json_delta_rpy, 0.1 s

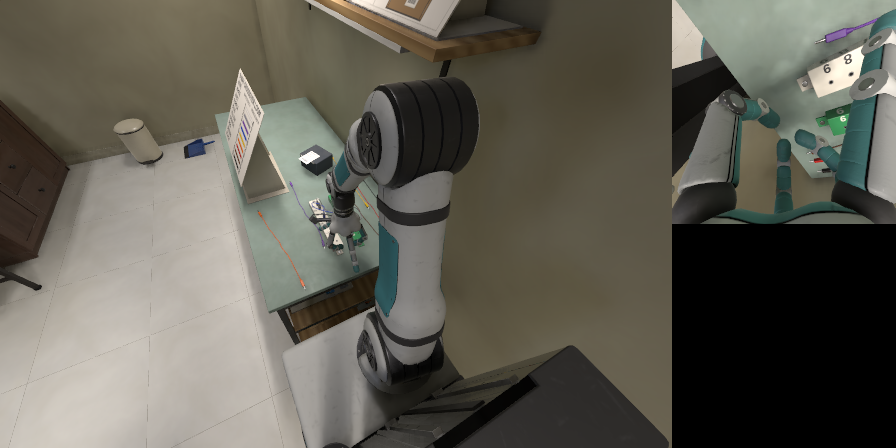R 415 -77 86, -17 -2 -98, 12 -99 0, 26, tips 0 -21 133, 112 -37 130, 12 17 132, -13 17 133, -110 -35 132. Base. Head -25 51. Camera 10 154 780, 57 -27 -78, -42 -91 0

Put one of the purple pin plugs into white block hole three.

{"arm": {"position": {"x": 0.0, "y": -0.1, "z": -15.1}}}
